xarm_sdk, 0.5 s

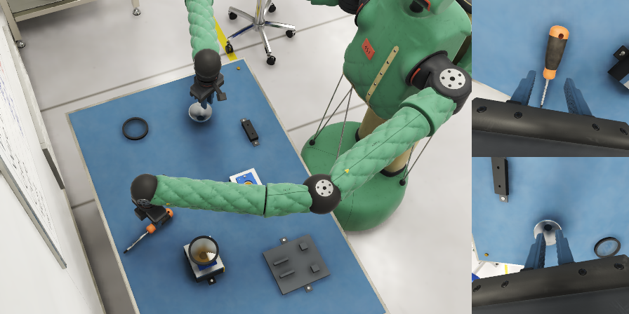R 719 -160 172, 0 0 -100, 95 30 0, 18. L 1049 95 75, 0 0 -100, -27 96 0, 48. Base. Camera 1253 829 1766, -28 -41 -87, -87 49 5
right.set_servo_cartesian([718.5, -160.0, 171.8, -179.9, 0.2, 107.7])
right.set_gripper_position(139)
left.set_servo_cartesian([1049.3, 95.0, 75.0, 179.9, -0.1, -164.2])
left.set_gripper_position(374)
base.move(0.0, 0.0, 0.0)

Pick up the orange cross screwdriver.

right.set_servo_cartesian([719.6, -160.1, 172.1, -179.9, 0.1, 107.7])
left.set_servo_cartesian([1049.9, 95.8, 16.6, 179.8, 0.3, -163.7])
base.move(-0.1, 0.0, 0.0)
